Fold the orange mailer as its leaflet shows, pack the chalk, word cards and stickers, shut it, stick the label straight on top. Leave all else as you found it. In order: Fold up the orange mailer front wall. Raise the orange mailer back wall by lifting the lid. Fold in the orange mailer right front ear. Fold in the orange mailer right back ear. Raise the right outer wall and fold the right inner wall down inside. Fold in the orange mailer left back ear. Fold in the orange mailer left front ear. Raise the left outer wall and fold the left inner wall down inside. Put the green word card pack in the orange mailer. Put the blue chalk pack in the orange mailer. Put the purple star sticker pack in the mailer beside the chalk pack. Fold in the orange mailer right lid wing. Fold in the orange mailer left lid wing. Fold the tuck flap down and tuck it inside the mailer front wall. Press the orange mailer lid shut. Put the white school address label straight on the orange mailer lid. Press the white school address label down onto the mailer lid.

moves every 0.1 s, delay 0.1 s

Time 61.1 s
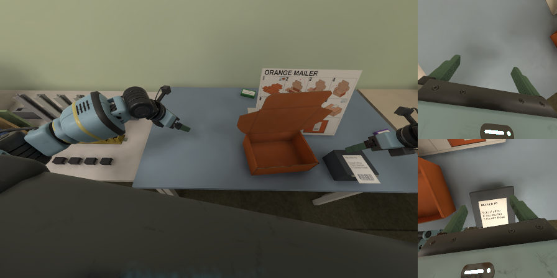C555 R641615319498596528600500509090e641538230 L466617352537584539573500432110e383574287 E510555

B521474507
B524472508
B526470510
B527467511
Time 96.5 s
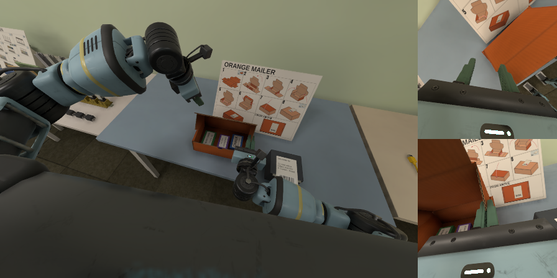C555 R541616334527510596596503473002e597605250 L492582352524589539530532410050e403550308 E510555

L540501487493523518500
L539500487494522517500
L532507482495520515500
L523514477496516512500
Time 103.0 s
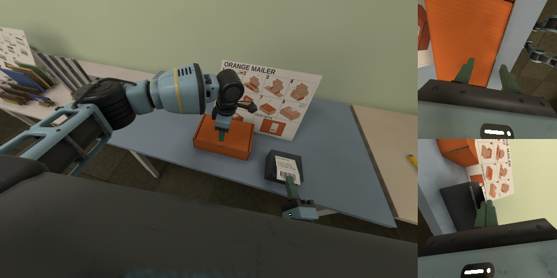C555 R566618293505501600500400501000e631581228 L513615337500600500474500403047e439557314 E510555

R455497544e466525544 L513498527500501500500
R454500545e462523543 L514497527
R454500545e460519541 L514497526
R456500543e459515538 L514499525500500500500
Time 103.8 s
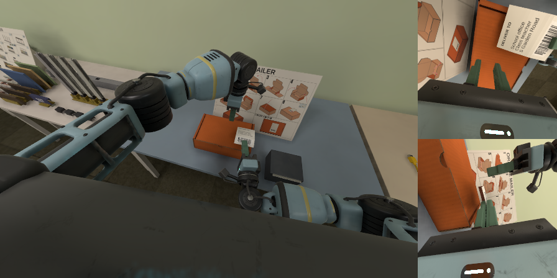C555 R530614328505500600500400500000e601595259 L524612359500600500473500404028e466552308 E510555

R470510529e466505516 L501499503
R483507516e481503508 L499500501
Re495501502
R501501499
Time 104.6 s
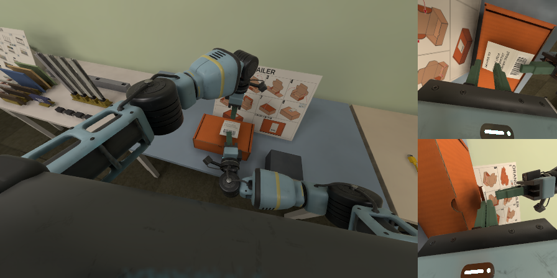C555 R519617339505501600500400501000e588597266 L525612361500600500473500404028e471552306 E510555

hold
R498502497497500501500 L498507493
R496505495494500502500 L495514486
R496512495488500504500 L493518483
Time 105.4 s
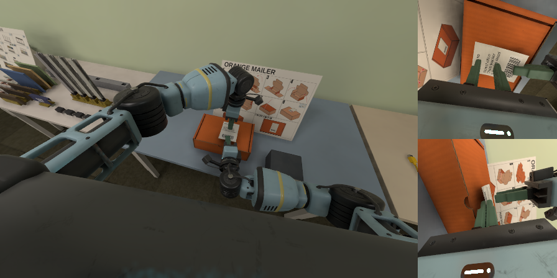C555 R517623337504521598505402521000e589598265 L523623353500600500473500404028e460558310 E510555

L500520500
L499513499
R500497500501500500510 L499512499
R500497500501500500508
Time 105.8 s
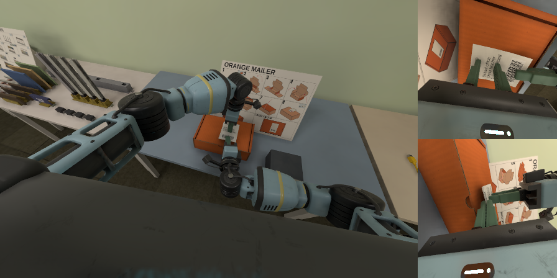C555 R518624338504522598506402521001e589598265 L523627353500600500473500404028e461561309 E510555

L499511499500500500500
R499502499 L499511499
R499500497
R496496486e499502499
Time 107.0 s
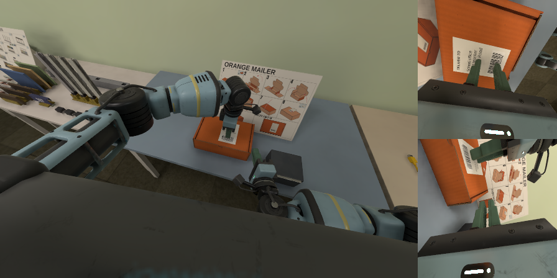C555 R544614315503521598505402521007e615590250 L520626343500600500473500404028e450560312 E510555

R517496492e514490487
L501509499
hold
R501501502
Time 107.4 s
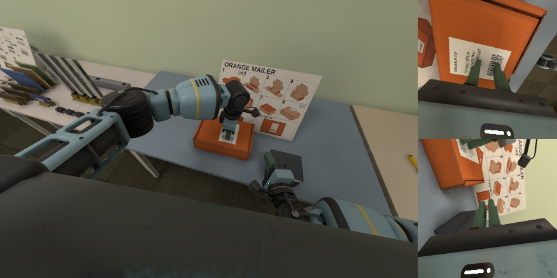C555 R551613312503521598506402521007e624584243 L520627343500600501473501404027e450562312 E510555

hold
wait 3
R501501502
hold
hold
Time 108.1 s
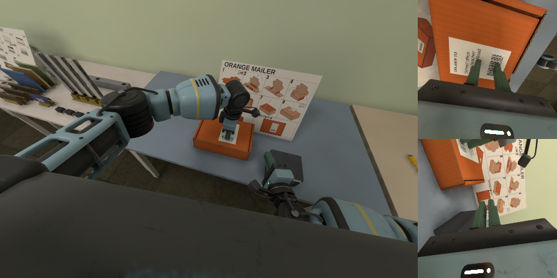C555 R551613312503521598505402521007e624585243 L520627343500600501473501404027e450562312 E510555

R501500502500500501540 L500487499
R501500501500500501540 L496466500498501500533
R500499500500500500540 L480456503
R500500499500500499537 L463462502500500500500
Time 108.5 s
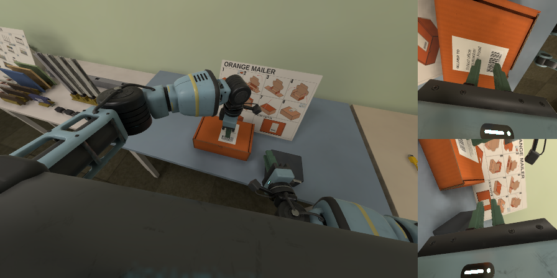C555 R551613312503521598506402521023e623584242 L519620343500600500473500404033e448559312 E510555

R499501500 L449472504e450484505
R500501500500500500500 L443479505e446487501
R500501500 L440482505e444490496
L441482505e447491492
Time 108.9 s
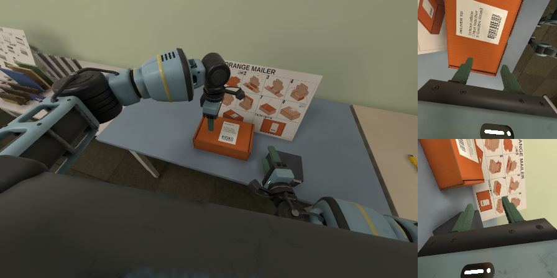C555 R551613312503521598506402521060e624584242 L499607344500600500473500404060e428552314 E510555

L441482505e450490489
L445484504
L466491502
L488497501
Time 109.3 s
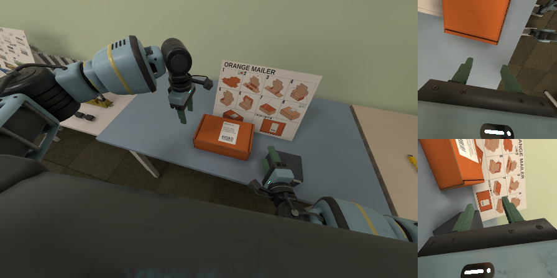C555 R551613312503521598506402521060e624584243 L475600346501600500473500404060e406548310 E510555

hold
hold
hold
hold
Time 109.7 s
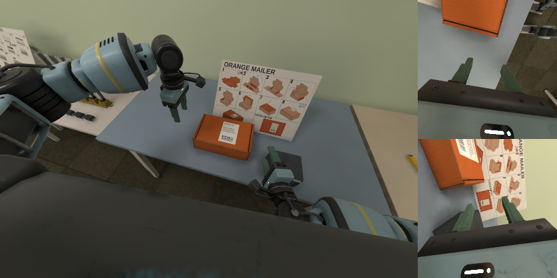C555 R551613312503521598506402521060e623584242 L471599346500600499473500404060e404548309 E510555

R499500499
R499500499
hold
hold
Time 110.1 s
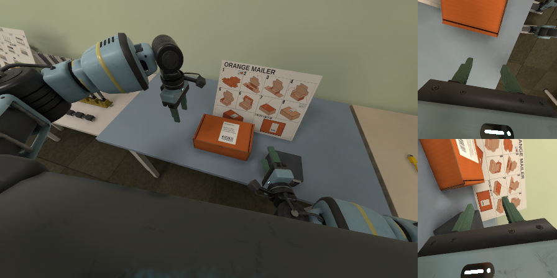C555 R551613312503521598506402521060e623585243 L471599346500600499473500404060e404548309 E510555

hold
hold
hold
hold
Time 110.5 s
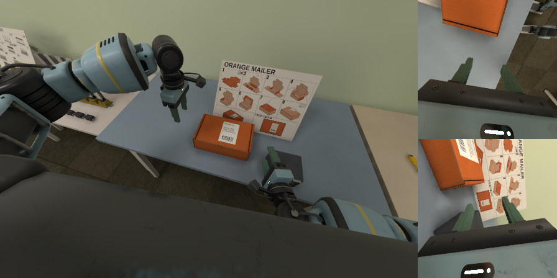C555 R551613312503521598506402521060e623585243 L472599346500600499473500404060e404548309 E510555

hold
hold
hold
hold
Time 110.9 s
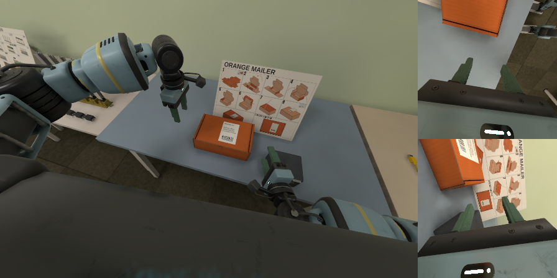C555 R551613312503521598506402521060e623585243 L472599346500600499473500404060e404548309 E510555

done
